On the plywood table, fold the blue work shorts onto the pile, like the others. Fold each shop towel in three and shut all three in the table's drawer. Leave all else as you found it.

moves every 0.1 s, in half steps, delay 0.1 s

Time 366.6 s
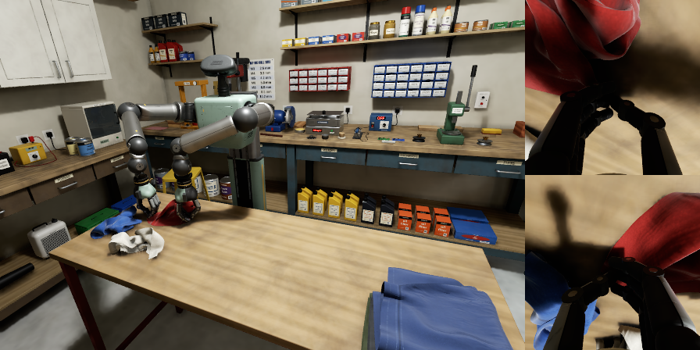C522 R364651526501600500600499492000t500498641i523503644m500510646r477502644e338548589 L415652512499600500599501515000t500505642i523496644m500487646r477496644e482551520

R504460502500486502500t500506498r500499500 L502458502500522498500i500501500r500501500
R504470502500486500500t500506497i500499500 L502468502500522500500t500493497
R502486502m500490497r500499500 Li500501500m500510497r500501500
Rt500506497i500499500r500499500
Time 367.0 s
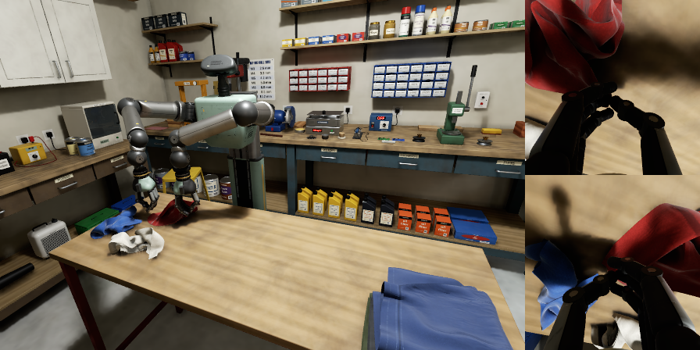C522 R364644527500600500600500501000t500499641i523502644m500511647r477502644e338543590 L415645513500600500600500502000t500504642i523497644m500487647r477496644e482546521

Lt500493497r500501500
R502498502t500502499i500501501m500492497r500501501 L502498502i500501500m500511497
Rt500496502i500505502m500496499r500505502 Lr500501500
Rt500495502m500497499r500505502 Lt500492496i500501500
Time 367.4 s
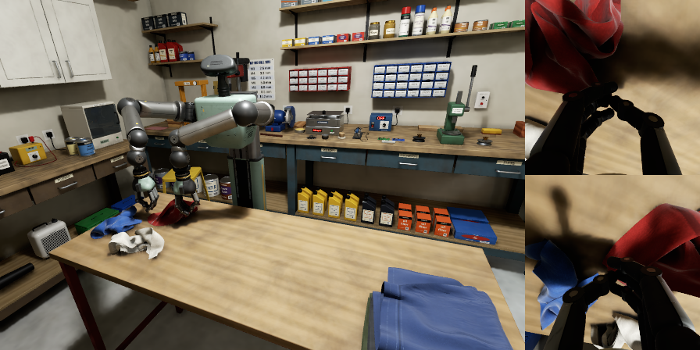C522 R364644526500600500600500501000t500498642i523502644m500510647r477502644e338543590 L415645513501600500600499502000t500504642i523498644m500487647r477497644e482546521

R502500502t500490502i500509502m500502499r500510502 Lm500511496r500501500
R502502502t500481503i500518502m500512500r500518502 Lt500491496i500501500
R504502502t500475502i500518501m500518500r500518501 Lm500512496r500501500
R506502502i500518500m500517500r500518500
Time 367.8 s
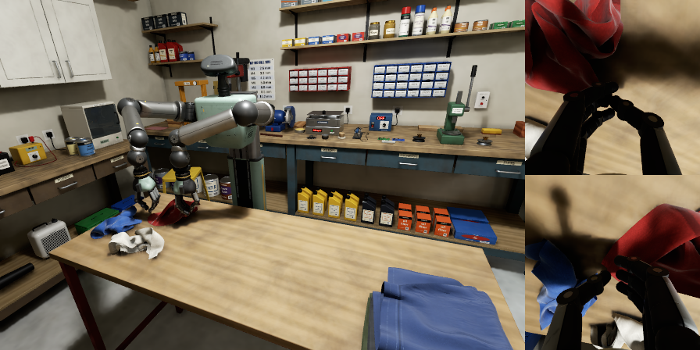C522 R364644526500600500600500501013t500485645i523515647m500516647r477515647e338543590 L415645513501600500600499502000t500504642i523499644m500487647r477498644e482545521

R508504500r500512500 Li500501500
R508506500 Lr500501500
R510506502i500503500
R510506502m500501500 Lt500491496
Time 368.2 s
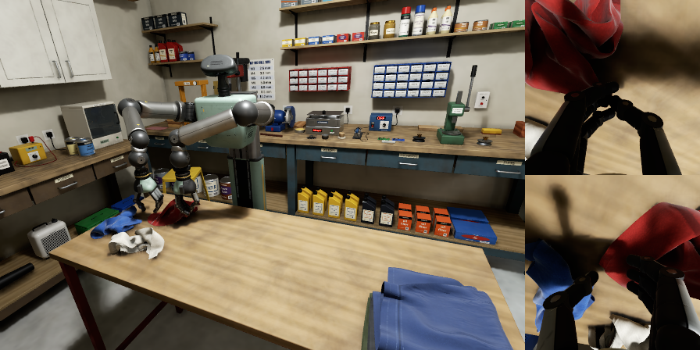C522 R366646526500600500600500501042t500469645i523529647m500529647r477529647e339543589 L415645513501600500600499502000t500504642i523500644m500487648r477499644e482546521

R508504502 L500498502
R508504500 Li500501499m500513495
R508504500 Lt500491495m500514495
R506504502 Li500501500r500501500
